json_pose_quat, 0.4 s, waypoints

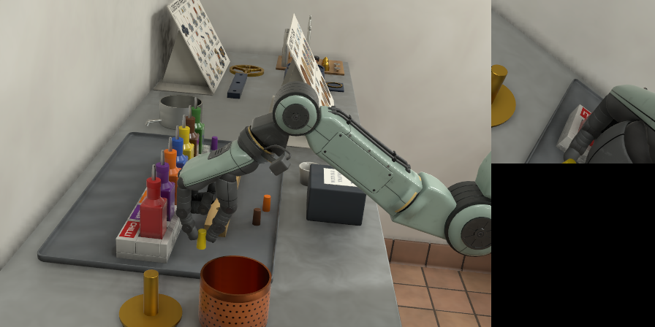R 700 39 70, 6 0 -100, 100 0 6, 1, tips 19 40 148, 22 68 150, 8 53 84, -14 49 74. Base. Camera 567 943 594, 7 -91 -40, -99 -10 6
{"arm": {"position": [0.700, 0.039, 0.070], "rotation": [0.020, 0.707, 0.707, 0.020], "gripper": 0.001, "thumb": [0.019, 0.040, 0.148], "index": [0.022, 0.068, 0.150], "middle": [0.008, 0.053, 0.084], "ring": [-0.014, 0.049, 0.074]}, "base": [0.000, 0.000, 0.000]}

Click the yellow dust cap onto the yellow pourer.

{"arm": {"position": [0.697, -0.071, 0.125], "rotation": [0.018, 0.707, 0.707, 0.019], "gripper": 0.000, "thumb": [0.020, 0.049, 0.146], "index": [0.023, 0.059, 0.147], "middle": [0.008, 0.053, 0.077], "ring": [-0.014, 0.050, 0.070]}}
